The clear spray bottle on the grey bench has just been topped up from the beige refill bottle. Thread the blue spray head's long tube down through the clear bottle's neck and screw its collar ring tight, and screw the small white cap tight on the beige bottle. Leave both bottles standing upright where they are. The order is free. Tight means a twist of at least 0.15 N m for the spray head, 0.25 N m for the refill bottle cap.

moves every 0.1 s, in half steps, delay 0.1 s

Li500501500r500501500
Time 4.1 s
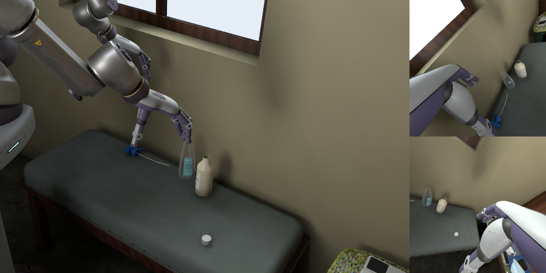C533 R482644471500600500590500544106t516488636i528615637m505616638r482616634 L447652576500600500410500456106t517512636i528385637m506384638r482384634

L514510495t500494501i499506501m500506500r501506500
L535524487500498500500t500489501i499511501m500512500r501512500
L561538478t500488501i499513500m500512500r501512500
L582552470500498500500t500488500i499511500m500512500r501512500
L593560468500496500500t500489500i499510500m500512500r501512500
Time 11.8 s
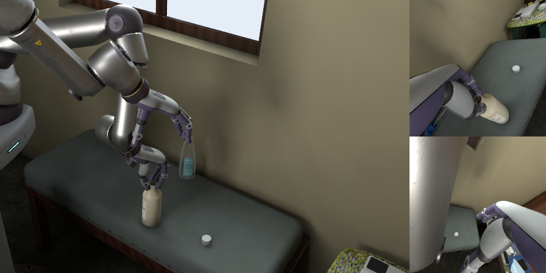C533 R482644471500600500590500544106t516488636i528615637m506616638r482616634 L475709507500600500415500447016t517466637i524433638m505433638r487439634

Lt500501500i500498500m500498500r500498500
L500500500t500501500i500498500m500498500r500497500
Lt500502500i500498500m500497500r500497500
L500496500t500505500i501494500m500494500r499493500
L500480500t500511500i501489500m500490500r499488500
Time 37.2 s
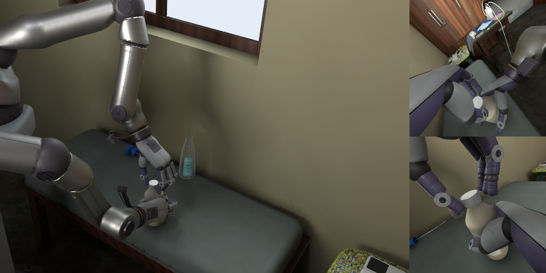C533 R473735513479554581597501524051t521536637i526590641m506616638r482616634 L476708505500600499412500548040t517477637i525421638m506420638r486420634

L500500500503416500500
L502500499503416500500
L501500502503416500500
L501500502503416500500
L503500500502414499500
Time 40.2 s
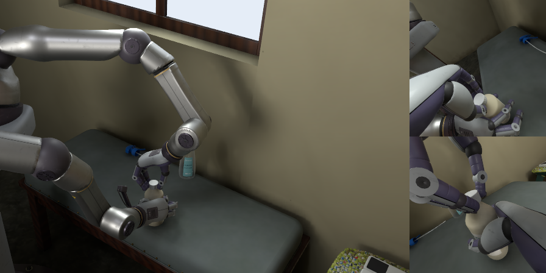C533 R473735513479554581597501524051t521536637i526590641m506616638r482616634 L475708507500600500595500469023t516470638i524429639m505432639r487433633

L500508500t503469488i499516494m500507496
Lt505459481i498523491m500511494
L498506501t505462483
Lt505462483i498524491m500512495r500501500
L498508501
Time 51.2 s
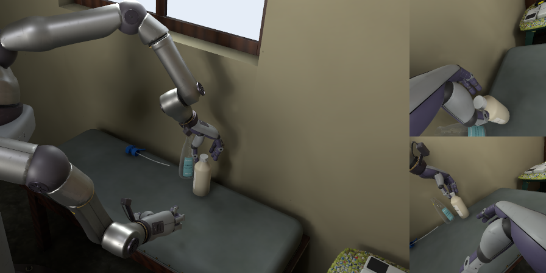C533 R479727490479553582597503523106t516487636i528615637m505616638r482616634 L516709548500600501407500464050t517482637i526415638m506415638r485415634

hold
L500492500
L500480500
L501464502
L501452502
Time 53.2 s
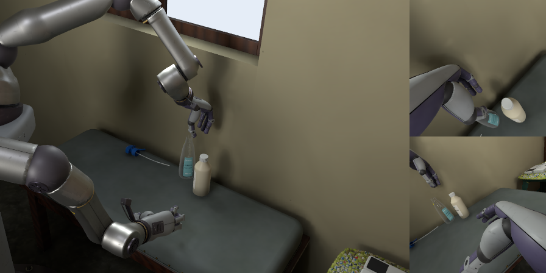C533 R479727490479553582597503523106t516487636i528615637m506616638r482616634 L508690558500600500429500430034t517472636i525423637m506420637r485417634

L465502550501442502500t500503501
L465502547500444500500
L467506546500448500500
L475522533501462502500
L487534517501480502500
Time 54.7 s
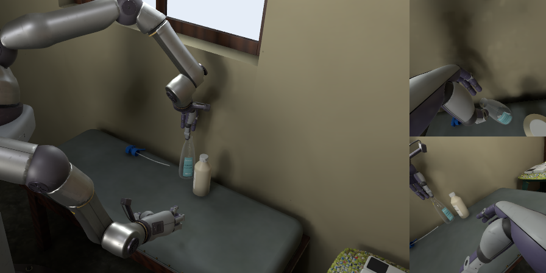C533 R479727490479553582597503523106t516487636i528615637m506616638r482616634 L500700572500600500483500401043t517479637i525419638m506419637r485417634

L502522499
L498520501
L500512500
L500506500
hold
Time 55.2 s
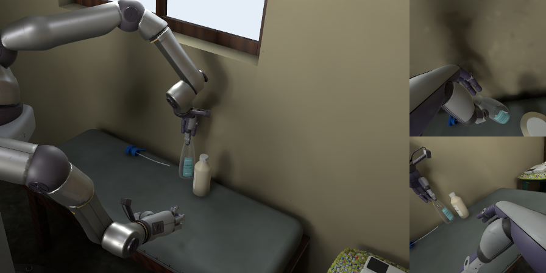C533 R479727490479553582597503523106t516487636i528615637m506616638r482616634 L500704571500600500483500401043t517479637i525419638m506419637r485417634

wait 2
Lt500494500i500504501m500504501r500505500
hold
Li500505500m500505500r500505500
Lt500495500i499507500m500506500r500505500
Lt500496500i499507500m500506500r500505500
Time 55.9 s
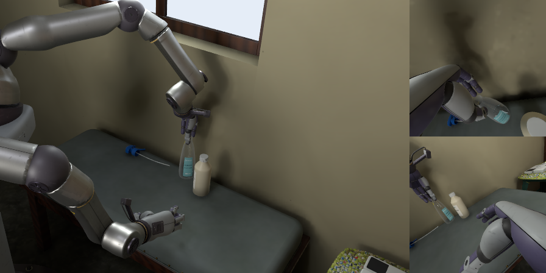C533 R479727490479553582597503523106t516487636i528615637m506616638r482616634 L500704571500600500483500401034t517473637i525423638m505423638r486422634

Lt500495500i499506500m500505500r500505500
Lt500495500i499507500m500506500r500505500
Lt500495500i499507500m500506500r500505500
Lt499500500i500505500m500505500r500505500
Li500501499m500506500r500505500
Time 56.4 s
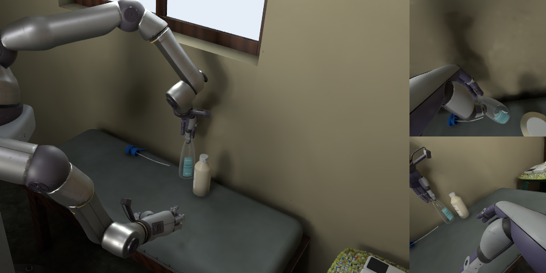C533 R479727490479553582597503523106t516487636i528615637m505616638r482616634 L500704571500600500483500401019t517468637i524433639m506432638r487430634

Lt500494498i500505498m500501499r501507500
Lt501487497i499508498m500501499r501508500
Lt501484496i499509498m500502498
hold
Li499509497m500504498
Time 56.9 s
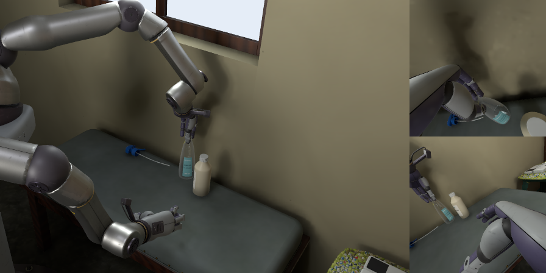C533 R479727490479553582597503523106t516487636i528615637m506616638r482616634 L500704571500600500483500401017t516467637i524434639m506434638r487440634

Lt502487497i499510497
hold
Lt503486496
Lt503485496
hold
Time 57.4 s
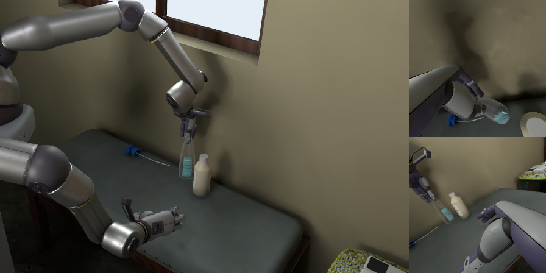C533 R479727490479553582597503523106t516487636i528615637m506616638r482616634 L500704571500600500483500401017t516467637i524434639m506434638r488441634

Li499511496
L499496498t502485496m500505498
L498488494t502484495
L491482477
L478482452
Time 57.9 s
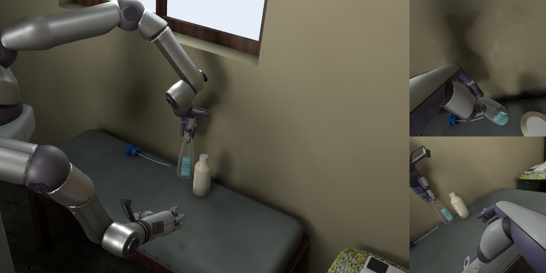C533 R479727490479553582597503523106t516487636i528615637m506616638r482616634 L500703571500600500483500401016t516467637i524434639m506434638r488441634

L470486431t503484495
L463494421t503483495i499512496
L460498418
L462498416
L462500416
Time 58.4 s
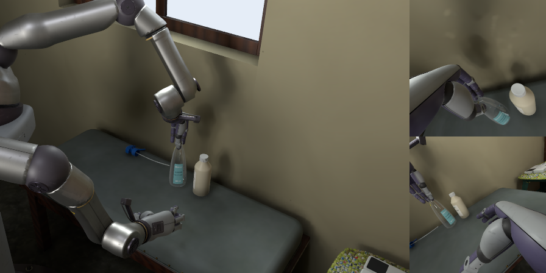C533 R479727490479553582597503523106t516487636i528615637m506616638r482616634 L492700552501600500483500401016t517466637i524434639m505434638r488441634

L462500416
L462500416
L462500419
L462500419
L463500418
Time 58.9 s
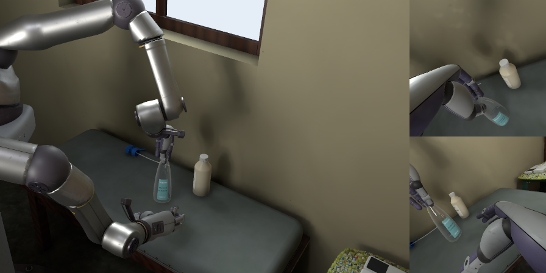C533 R479727490479553582597503523106t516487636i528615637m505616638r482616634 L481700529501600500483501401016t517466637i524434639m505434638r488441634

L463504421
L468510432
L478518452
L490520475
L498514494
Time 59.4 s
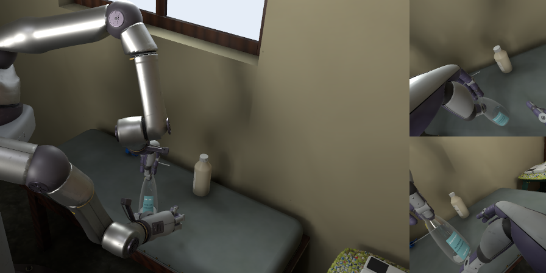C533 R479727490479553582597503523106t516487636i528615637m506616638r482616634 L472702510500600501483501401016t517466637i524434639m505434638r488441634

hold
L500502500
hold
hold
Lt501492498i499506498m500503499
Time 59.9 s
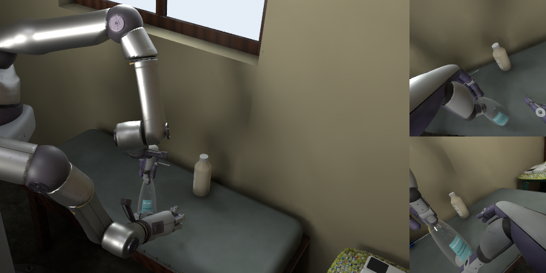C533 R479727490479553582597503523106t516487636i528615637m506616638r482616634 L472704510500600500483500401016t517466637i524434639m505434638r488441634

L500502500t500499500i500499500m500501500
Lt500501500m500499500r500499500
Lt500501500i500499500m500498500r500498500
Lt500502500i500498500m500497500r500497500
L500498500t500502500i500497500m500497500r500496500
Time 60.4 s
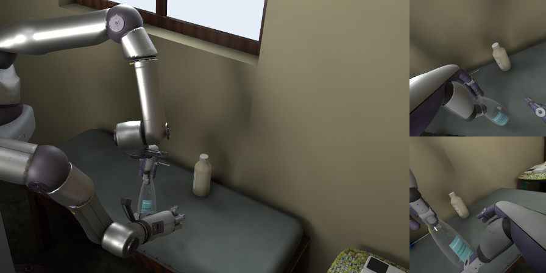C533 R479727490479553582597503523106t516487636i528615637m506616638r482616634 L472704510500600500483500401020t516469637i524432639m506432638r487440634

L500480500t500507499i501490499m500492499r499487500
L500460500t500509500i501488499m500490500r498482500
L500454500i501491499
L500458500t500502500i500497500
L500474500
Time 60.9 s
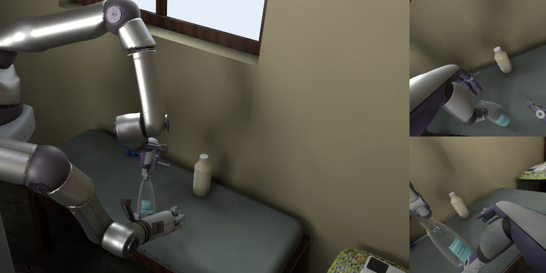C533 R479727490479553582597503523106t516487636i528615637m506616638r482616634 L472697510500600500483500401040t516477637i525420638m505422638r486422634

hold
hold
hold
Lt500504501i500495501m500503498r500501500
Lt500515502i502484502m500516491r501511497
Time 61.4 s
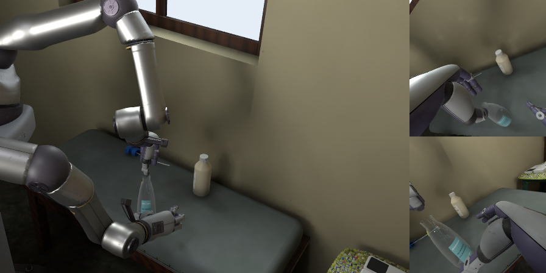C533 R479727490479553582597503523106t516487636i528615637m505616638r482616634 L472694509500600500483500401040t516477637i525420638m505421638r486420634

Lt500526501i503473501m500533477r502530484
Lt501529498i503473498m500534469r503541468
Lt500522497i502481497m500522478r502535462
Lm500509489r501519472
Lm500506490
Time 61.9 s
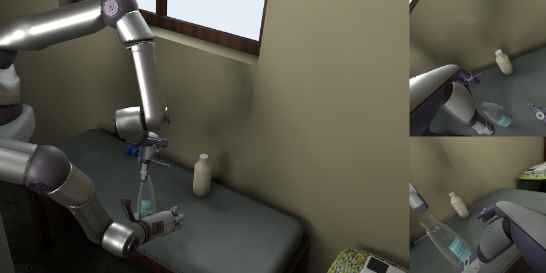C533 R479727490479553582597503523106t516487636i528615637m506616638r482616634 L472694510500600500483500401068t517508637i528389638m506458608r489462604

Lm500504492r500503494
L498502504t500493501i500503501r500501497
L491508526499502498500t500488501i499508501
L483514552498506497500t500485501i499511501
L474522580495508494500t500488500i499511500
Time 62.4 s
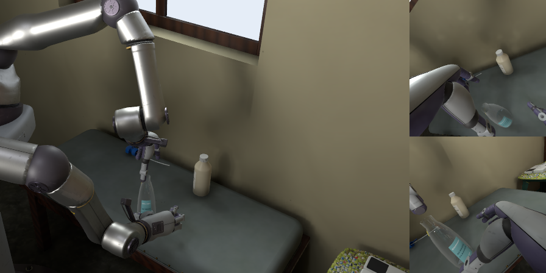C533 R479727490479553582597503523106t516487636i528615637m505616638r482616634 L471695512501600500483500401063t516506637i528389639m506464599r489469589

L468528599496508491500t500488500i499509499
L464530604496508491500t500487500i499509499
L464530604496508491500t500486500i499510500
L465530606497508492500t500488500i499512500
L464530607499508491500t500491500i499512500
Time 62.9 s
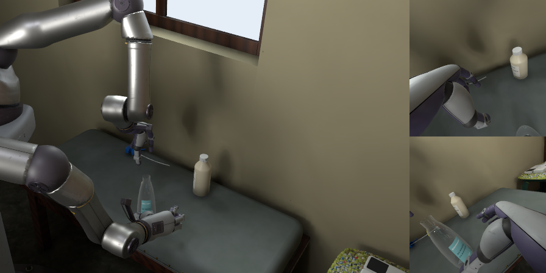C533 R479727490479553582597503523106t516487636i528615637m505616638r482616634 L463702538508600495475497403034t516485637i526406638m506464599r489469589

L464532607497510490500t500493500i499512500
L465532609497510490500t500499500i499505500
L464532607497508490500t500498500i499505500
L465532606497508490500i500503499m500500499r500500499
L465532609497508492500t500493499i499509499m500501497r500501497
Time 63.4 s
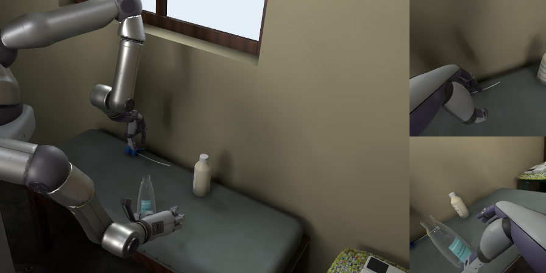C533 R479727490479553582597503523106t516487636i528615637m506616638r482616634 L453711567515598489466495406018t516477637i525420638m505464599r489469589

L466530611497508492500t500499500i500502500m500500499r500501500
L463530610497508490500t501494499i500506499m500501498r500501498
L466534603497508490500t500502500i500497500m500500502r500500501
L482558574497506492500r500499501
L499580540499504496500
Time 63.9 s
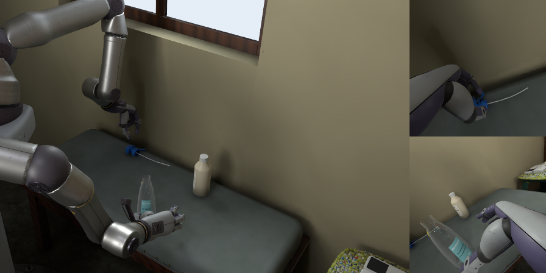C533 R479727490479553582597503523106t516487636i528615637m506616638r482616634 L444720596522596484458494410009t517471636i524427637m505464597r489470587

L509576513i500498501
L510556497502500499500
L508528494
hold
L502500499
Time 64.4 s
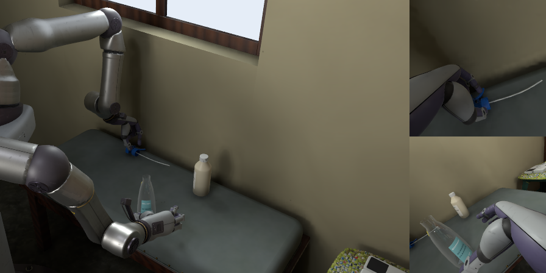C533 R479727491479553582597503523106t516487636i528615637m506616638r482616634 L445736600524596483456495410014t516474637i525423638m506464599r489469588

hold
hold
L500502497502500503500
L502504496506500508500
L502506496508498511500
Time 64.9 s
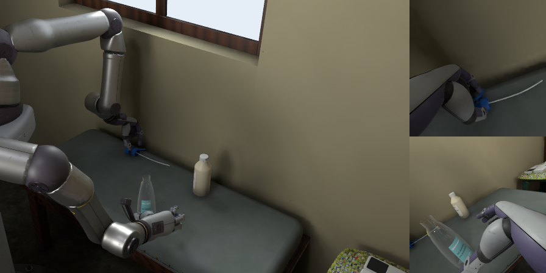C533 R479727490479553582597503523106t516487636i528615637m506616638r482616634 L446736600523596483456495410014t516474637i525423638m505464599r489469588

L502508496509498513500
L502510496
L502510496502500503500
L502510499
L502510499
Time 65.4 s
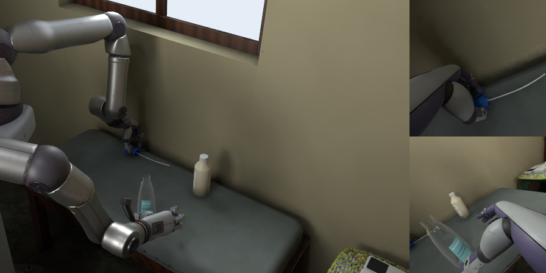C533 R479727490479553582597503523106t516487636i528615637m506616638r482616634 L446739599515598489457497410014t516474637i525423638m505464599r489469588

L502510499
L502510499
L502510499
L502510499
L502508499
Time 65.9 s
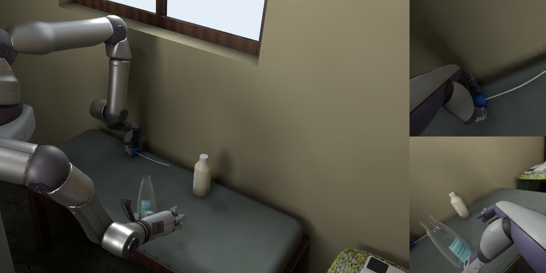C533 R479727490479553582597503523106t516487636i528615637m506616638r482616634 L446741599515598489457497410014t516474637i525423638m506464599r489469588

L502506499
hold
L500500500
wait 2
Lt500495500i499507499
Lt500489500i499512499
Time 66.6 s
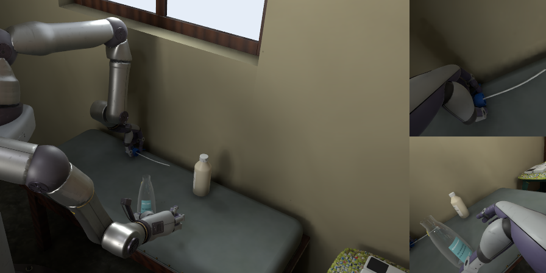C533 R479727490479553582597503523106t516487636i528615637m506616638r482616634 L447743599515598489457497410014t516474637i525423638m505464599r489469588

Lt500489500i499512500
Lt501500500i500501500
Lt502494498i500506497m500500498r500501498
Lt502487495i499513494m500502495r500502495
Lt502482495i499517494m500502495
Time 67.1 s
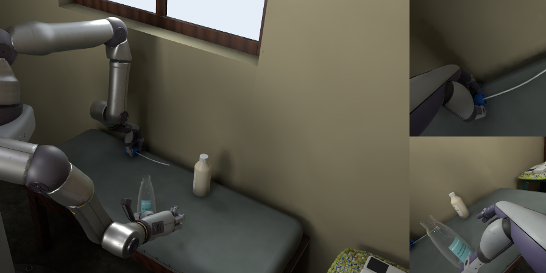C533 R479727490479553582597503523106t516487636i528615637m505616638r482616634 L447743599515598489457497410008t516470637i524429638m505464598r489469588

Lm500502495r500501495
Lt503482495i499517494m500502495r500501495
Lt503483495m500502495r500501495
Lm500502495r500501495
Lm500501495r500501495
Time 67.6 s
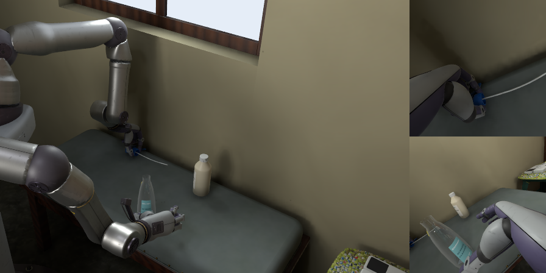C533 R479727490479553582597503523106t516487636i528615637m506616638r482616634 L447743599515598489457497410003t515468636i524430638m506468589r489472579

Lt504483495m500501495r500501495
Lm500501495r500500495
Lm500501495r500500496
hold
Lt505484495m500499497r500500498
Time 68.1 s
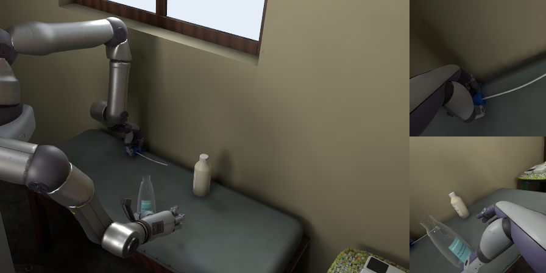C533 R479727490479553582597503523106t516487636i528615637m505616638r482616634 L447743599515598489457497410003t515468636i524430638m506469582r489472572

R490498507499494498500 L500484500
R472498523499484496500 L500456500
R469500525499482496500 L494444495494494502500
R482502513 L480454482484482504500
R497500502 L471474469475470506500
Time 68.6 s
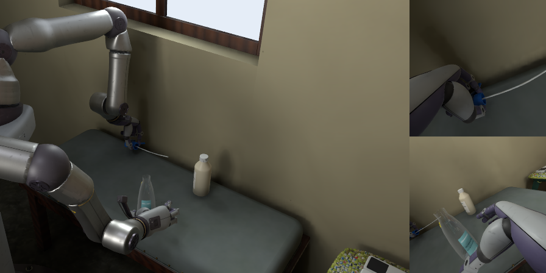C533 R474727494473554579595501532106t516487636i528615637m505616638r482616634 L446735598515598488459495409003t516469636i524430638m506468580r489472570

L465492461470460507500
L464502457467456506500
L466504453466456507500
L469500451469456508500
L471498449469454508500
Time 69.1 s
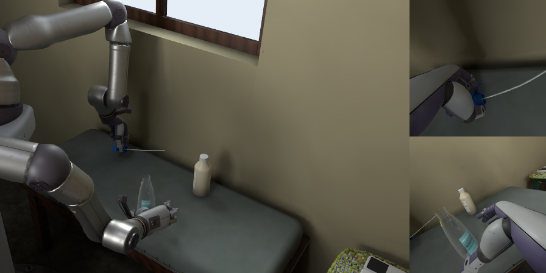C533 R474727494472554579594501533106t516487636i528615637m506616638r482616634 L437732587518593467494468406003t516469636i524430638m506468580r489472570

L476494446467456509500
L478492439467456509500
L483486428463462510500
L485478414455472510500
L490468404451482508500
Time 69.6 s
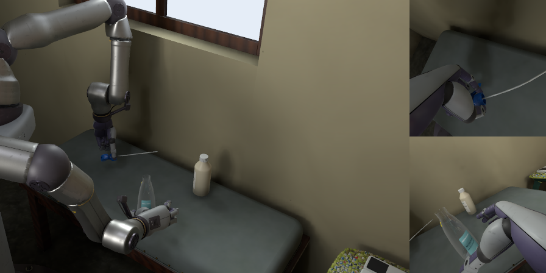C533 R474727494472554579595501533106t516487636i528615637m505616638r482616634 L431729567530580447537439429003t516469636i524430638m505468580r489472570

L491456398447494506500
L491446398445500505500
L490438401446498507500
L497434411448490510500
L504436423453478514500
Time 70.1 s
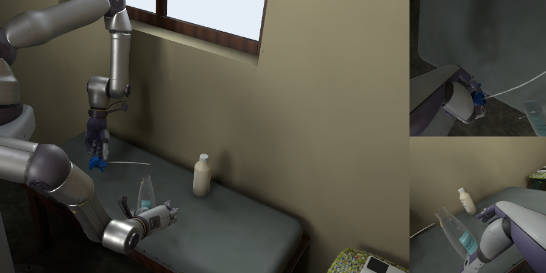C533 R474727494472554579595501533106t516487636i528615637m506616638r482616634 L429715541530552420546419464003t516468636i524430638m506468580r489472570

L510440436461468518500
L519446447466462522500
L525448455468460523500
L526450461468462523500
L530448463468462523500
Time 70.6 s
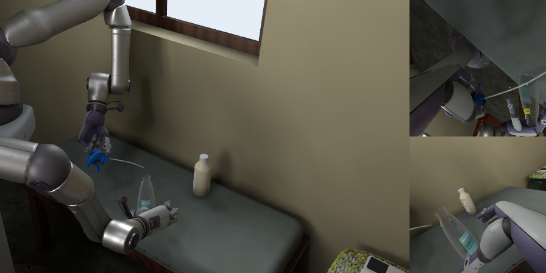C533 R474727494472554579595501533106t516487636i528615637m505616638r482616634 L433698524549530418564424510003t516468636i524430638m505468580r489472570

L534446465466462522500
L537444469466462522500
L539444472465462523500
L540444476464464521500
L543442481464464521500
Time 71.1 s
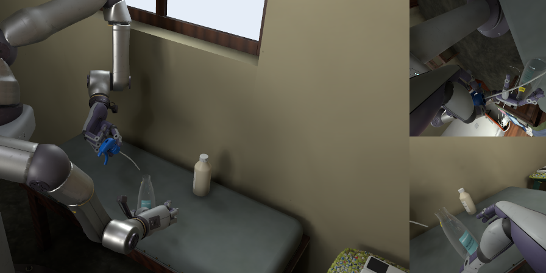C533 R474727494472554579595501533106t516487636i528615637m506616638r482616634 L445681514573520435566453559003t516468636i524430638m505468580r489472570

L546438485461464521500
L548436488460466519500
L547436493458468518500
L549434499457468516500
L550434504456470514500
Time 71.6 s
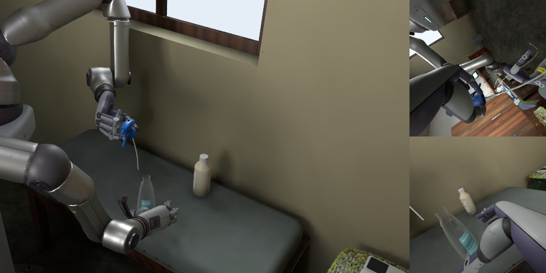C533 R474727494472554579595501533106t516487636i528615637m505616638r482616634 L458664512588516455547493588003t516468636i524430638m506468580r489472570

L549432507453470514500
L540454508461476511500
L522498506478486504500
L508520504490494500500
hold
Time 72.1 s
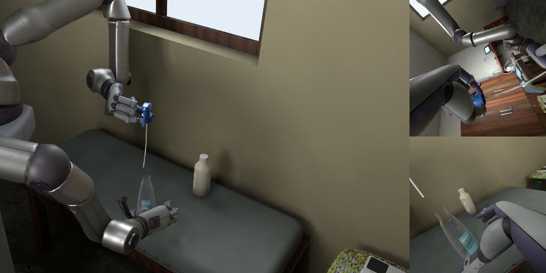C533 R474727494472554579595501533106t516487636i528615637m506616638r482616634 L469654514594514469527525593003t516468636i524430638m505468580r489472570

Lt505483496m500500499
hold
hold
R497504512 L500508500502500499500
R493510525 L501516502503500498500
